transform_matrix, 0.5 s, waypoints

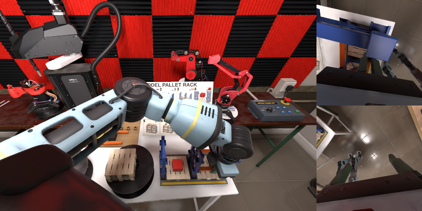R 338 -409 313, 0 -1 -100, 0 -100 1, 110. L 469 -55 95, 8 3 -100, -88 -47 -9, 12. Base. Head 27 40. Camera 177 39 599, 68 35 -64, 45 -89 0
right matrix: 1.000 0.000 0.001 0.338 0.000 -1.000 -0.006 -0.409 0.001 0.006 -1.000 0.313; gripper: 0.110
left matrix: 0.472 -0.878 0.079 0.469 -0.882 -0.471 0.035 -0.055 0.007 -0.086 -0.996 0.095; gripper: 0.012
base: 0.000 0.000 0.000
head: 0.470 0.699

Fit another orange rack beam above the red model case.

left matrix: 0.472 -0.880 0.057 0.470 -0.882 -0.471 0.023 -0.054 0.007 -0.061 -0.998 0.093; gripper: 0.024
